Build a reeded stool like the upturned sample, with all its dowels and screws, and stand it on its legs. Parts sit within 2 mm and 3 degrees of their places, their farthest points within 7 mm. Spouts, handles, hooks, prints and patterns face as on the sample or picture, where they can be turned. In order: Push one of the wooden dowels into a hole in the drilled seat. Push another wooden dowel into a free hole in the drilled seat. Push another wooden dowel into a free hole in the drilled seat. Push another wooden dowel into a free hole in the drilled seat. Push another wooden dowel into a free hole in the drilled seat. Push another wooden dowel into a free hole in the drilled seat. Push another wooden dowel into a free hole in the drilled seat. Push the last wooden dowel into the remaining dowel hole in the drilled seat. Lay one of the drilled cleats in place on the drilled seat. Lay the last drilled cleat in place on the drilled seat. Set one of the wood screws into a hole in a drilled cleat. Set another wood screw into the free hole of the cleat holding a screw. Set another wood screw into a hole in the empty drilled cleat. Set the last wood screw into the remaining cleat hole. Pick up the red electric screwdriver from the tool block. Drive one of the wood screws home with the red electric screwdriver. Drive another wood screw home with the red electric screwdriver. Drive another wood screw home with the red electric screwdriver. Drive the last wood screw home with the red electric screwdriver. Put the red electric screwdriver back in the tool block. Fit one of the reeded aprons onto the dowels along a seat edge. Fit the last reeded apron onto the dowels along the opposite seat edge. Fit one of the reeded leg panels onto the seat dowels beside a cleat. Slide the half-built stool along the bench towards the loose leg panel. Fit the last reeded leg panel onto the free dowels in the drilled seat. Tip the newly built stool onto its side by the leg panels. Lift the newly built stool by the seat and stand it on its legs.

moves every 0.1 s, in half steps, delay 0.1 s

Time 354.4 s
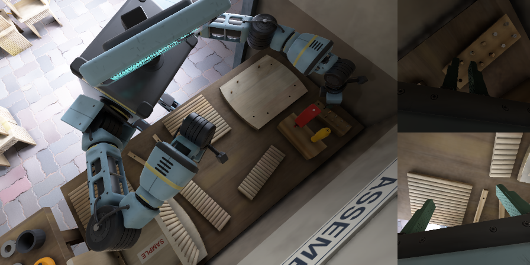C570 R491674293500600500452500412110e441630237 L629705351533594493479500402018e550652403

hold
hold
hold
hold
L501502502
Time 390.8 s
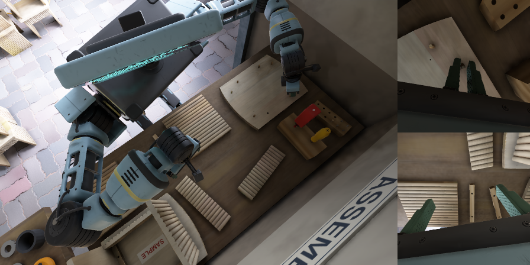C570 R477674284500600500435500424110e416630239 L595709370534594495485500401013e558647447

hold
hold
L500500500501500502487
hold
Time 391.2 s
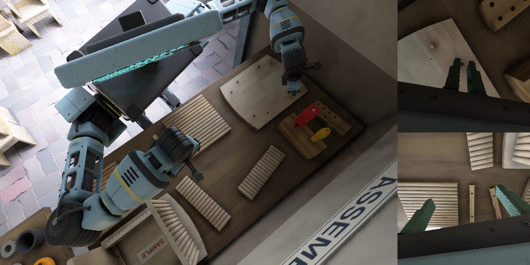C570 R477674284500600500435500424110e416630239 L595708370534594495485500401011e558647447

hold
hold
L500502500
L500510500
L500520500
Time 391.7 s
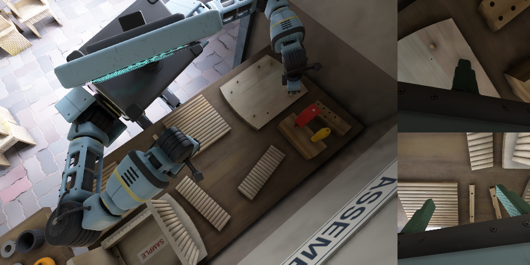C570 R477674284500600500435500424110e416630239 L595709370534594495485500401000e558647447

L500524500
L501528502e502500496
L501534502
L501536502
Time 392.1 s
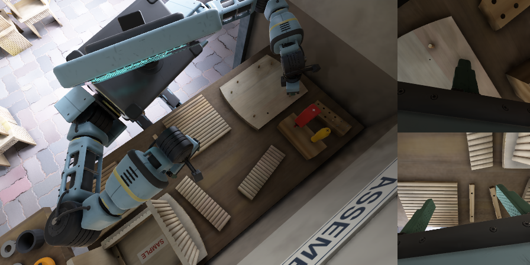C570 R477674284500600500435500424110e416630239 L595711370534594495485500401000e558647447

L501536502
hold
hold
L500512503
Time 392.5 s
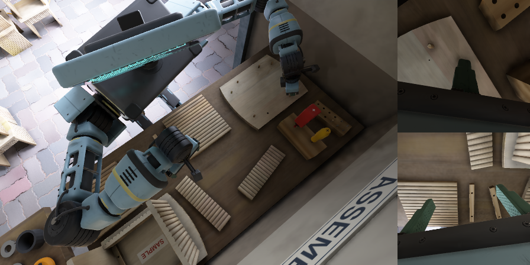C570 R476674284500600500435500424110e416630239 L595712370535593495485500401000e558647447

L504488499501500504518
L520458483500506503500
L537432466499514498500
L553434450499522498500
